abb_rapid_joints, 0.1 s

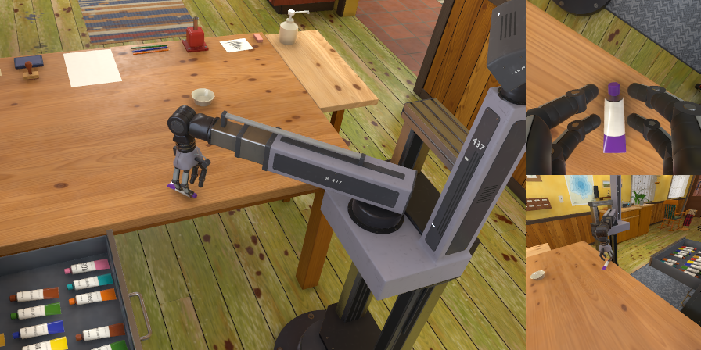R joints 42 69 63 2 -99 -75, 484 -377 799, -9 13 -99, 83 55 0, 29, tips 19 -22 147, 18 23 147, -18 22 147, -18 -22 147. Torso joints 712. Camera 852 834 2030, -33 -66 -68, -92 37 10
MoveAbsJ [41.9,68.8,63.4,2.2,-98.7,-75.2], vmax, fine, tool0;
g_MoveTo 28.9;
Set_thumb [18.6,-22.4,146.6];
Set_index [18.4,22.6,146.5];
Set_middle [-18.4,22.3,146.6];
Set_ring [-18.4,-22.3,146.7];
Set_torso [712.1];

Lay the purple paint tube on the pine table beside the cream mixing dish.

g_MoveTo 29.0;
Set_index [18.4,22.4,146.6];
Set_middle [-18.4,22.4,146.6];
Set_ring [-18.4,-22.4,146.6];
Set_torso [708.5];
